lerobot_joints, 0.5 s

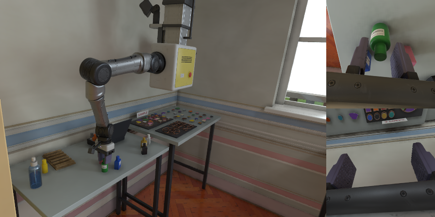R joints 121 73 -84 140 -57 105 -109, 281 -300 1420, 0 0 -100, 0 100 0, 94. L joints 3 89 -83 112 24 -25 -25, 101 507 902, 0 0 -100, 100 -5 0, 39. Torso joints 560. Base. Camera -643 1210 1476, 48 -84 -26, -85 -52 7
{"right_j1.pos": 120.7, "right_j2.pos": 73.5, "right_j3.pos": -84.2, "right_j4.pos": 139.5, "right_j5.pos": -56.6, "right_j6.pos": 105.2, "right_j7.pos": -108.8, "right_grip.pos": 100, "left_j1.pos": 2.9, "left_j2.pos": 89.0, "left_j3.pos": -82.8, "left_j4.pos": 112.5, "left_j5.pos": 23.8, "left_j6.pos": -25.2, "left_j7.pos": -24.7, "left_grip.pos": 42, "t1.pos": 560.4, "forward.pos": 0.0, "left.pos": 0.0, "turn_left.pos": 0.0}

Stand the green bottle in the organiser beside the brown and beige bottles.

{"right_j1.pos": 120.7, "right_j2.pos": 73.5, "right_j3.pos": -84.2, "right_j4.pos": 139.5, "right_j5.pos": -56.6, "right_j6.pos": 105.2, "right_j7.pos": -108.8, "right_grip.pos": 100, "left_j1.pos": 2.8, "left_j2.pos": 88.7, "left_j3.pos": -82.8, "left_j4.pos": 112.1, "left_j5.pos": 23.8, "left_j6.pos": -25.2, "left_j7.pos": -24.7, "left_grip.pos": 0, "t1.pos": 560.4, "forward.pos": -0.1, "left.pos": 0.0, "turn_left.pos": 0.0}
